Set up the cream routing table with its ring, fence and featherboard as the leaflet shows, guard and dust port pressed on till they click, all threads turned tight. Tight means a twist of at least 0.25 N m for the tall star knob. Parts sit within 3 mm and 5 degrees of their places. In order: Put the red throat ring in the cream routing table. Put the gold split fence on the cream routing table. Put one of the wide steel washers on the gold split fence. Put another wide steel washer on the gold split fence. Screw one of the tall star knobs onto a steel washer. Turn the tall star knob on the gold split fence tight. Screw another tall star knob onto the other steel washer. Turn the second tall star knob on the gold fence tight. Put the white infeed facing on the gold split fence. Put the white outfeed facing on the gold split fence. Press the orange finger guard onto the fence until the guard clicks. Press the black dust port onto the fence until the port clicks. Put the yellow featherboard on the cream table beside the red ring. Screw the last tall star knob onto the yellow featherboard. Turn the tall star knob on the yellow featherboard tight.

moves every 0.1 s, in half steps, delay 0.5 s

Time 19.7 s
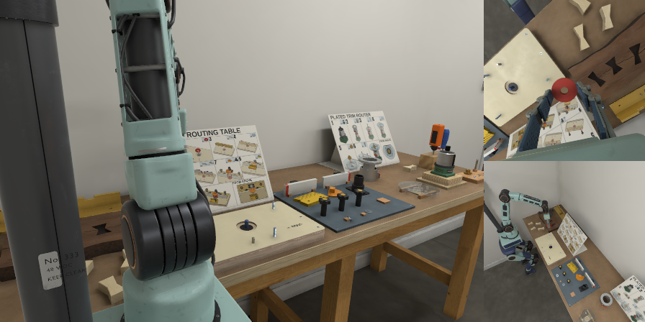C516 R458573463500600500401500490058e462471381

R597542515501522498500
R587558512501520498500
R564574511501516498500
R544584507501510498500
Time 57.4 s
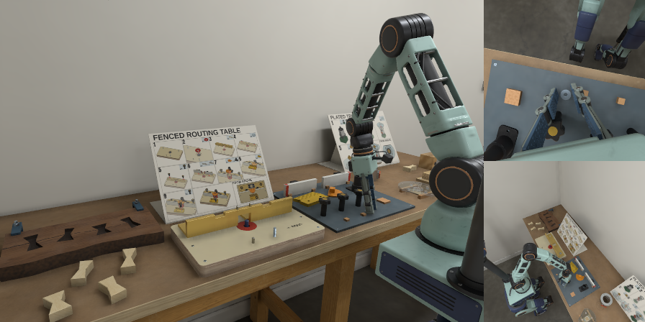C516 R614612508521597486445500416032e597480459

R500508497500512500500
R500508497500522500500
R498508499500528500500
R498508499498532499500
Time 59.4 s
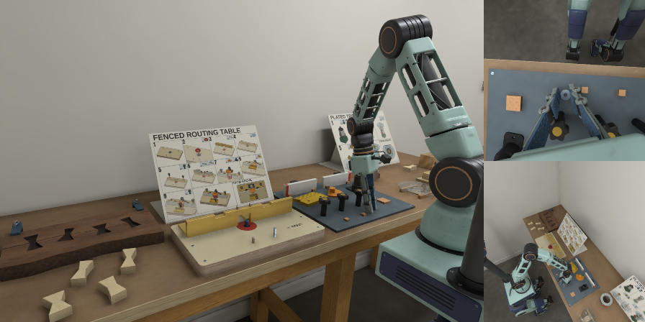C516 R613612508520597484437500422023e598481460

R500480500
R500494500
hold
hold
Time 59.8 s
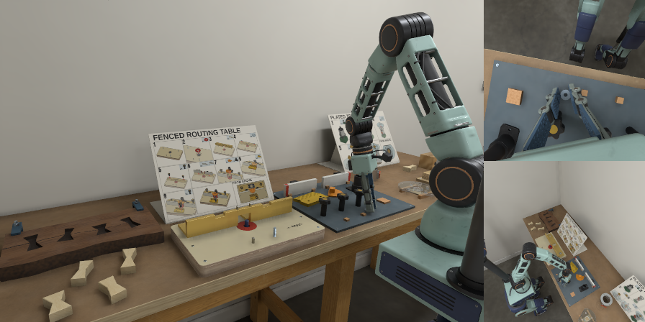C516 R614609508522596486445500417023e597479457

R497482500
R494462498499498502500
R482442494499490502500
R465430490500482500500
R442434481500472500500
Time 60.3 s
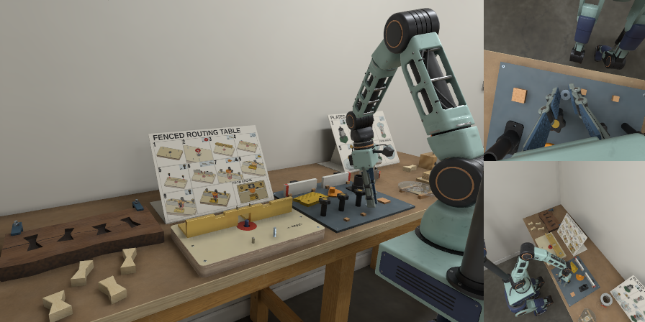C516 R614607508522596486445500417023e598478455

R424446473498464499500
R412464469498458499500
R404480469498454499500
R404492469500454500500
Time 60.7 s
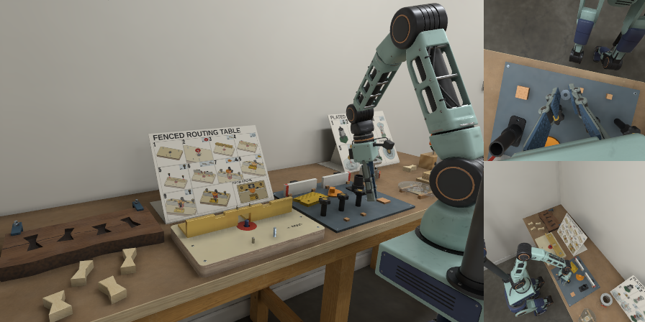C516 R612599507522597486448500415023e601475450

R404498469499454502500
R407502469499454502500
R406502470500454500500
R406500470500456500500
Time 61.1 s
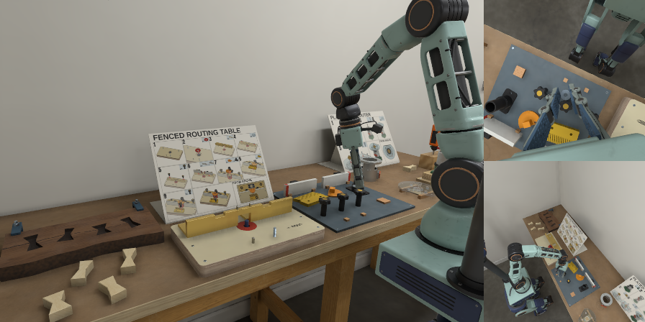C516 R597587503525596493471500404023e603470439

R406500470499456502500
R406500470499454502500
R405502467499454502500
R407502469499454502500
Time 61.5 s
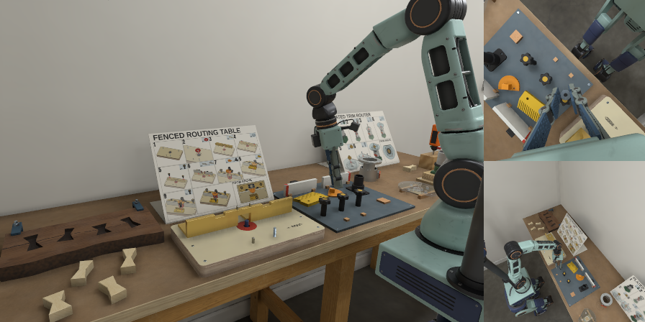C516 R575586496527596502506500400023e600470436

R406500470499454502500
R403500471500454503500
R404502469502454501500e461516492
R404500469500454500500e459518493
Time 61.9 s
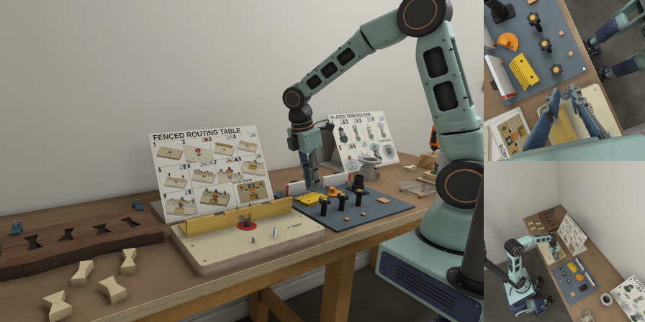C516 R554586490525596511540500408023e594472435

R404500469499454502500
R408500471499454502500
R404500469500454503500
R404502469500454503500
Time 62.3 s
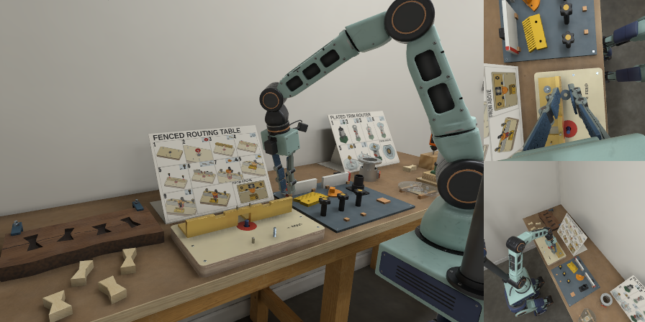C516 R534586484520596518569499428023e586475435

R404500469502454501500
R405500467500454500500
R405502467499454502500
R408508471500454503500
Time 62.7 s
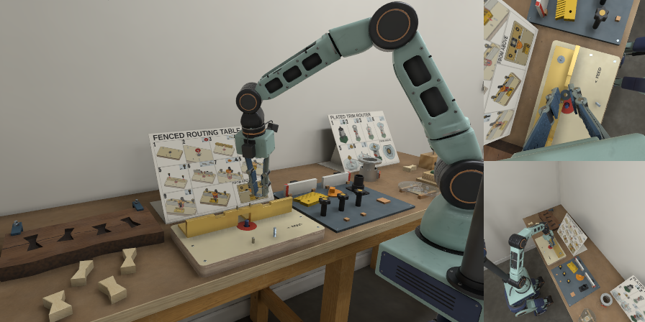C516 R513586478513596523590499456023e577479435

R409514472500456503500
R421530473500462503500
R442544481500472503500
R470546491500486503500
